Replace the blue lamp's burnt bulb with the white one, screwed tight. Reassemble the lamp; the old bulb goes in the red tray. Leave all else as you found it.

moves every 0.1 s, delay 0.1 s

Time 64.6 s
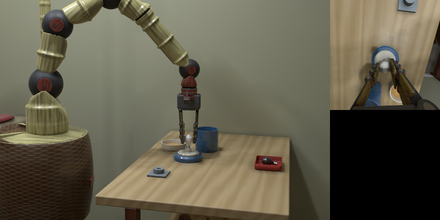C510 R525605709500600500401500511033e448465697

R499501499500542500500
R498501499500550499500
R498501500500551499500
R498501500501551500500
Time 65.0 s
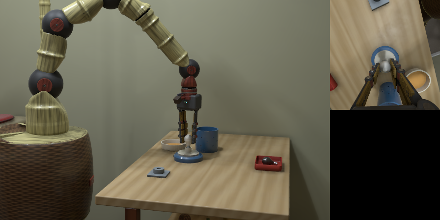C510 R525605709500600500417500557033e448465697

R498501500501551500500
R498501500500552500500
R498501500500552500500
R498501500501551500500
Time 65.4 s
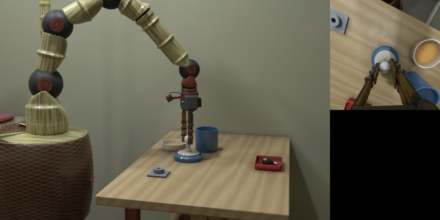C510 R525605709500600500479500598033e448465697

R498501500501551500500
R498501500501551500500
R498501500501551500500
R498501500500551499500
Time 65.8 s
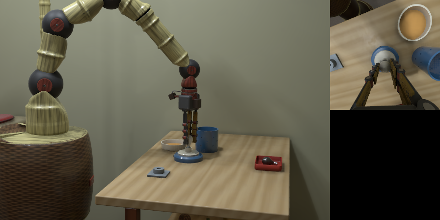C510 R525605709500600500552500585033e448465697

R498501501500552499500
R498501501501552500500
R499501501501551500500
R499501500501551499500
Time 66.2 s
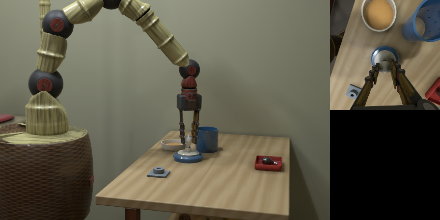C510 R524605709500600500597500525033e448465697

R499501500500551499500
R499501501500551499500
R499501501500551499500
R499501500501552499500
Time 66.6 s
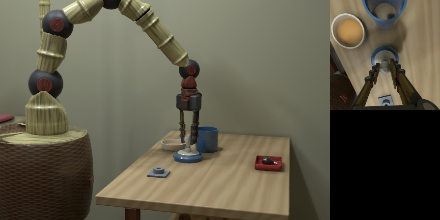C510 R524606709500600500588500452033e448465697

R499501500501549500510
R499501500500532500500
R499500500500513500500
R499500500
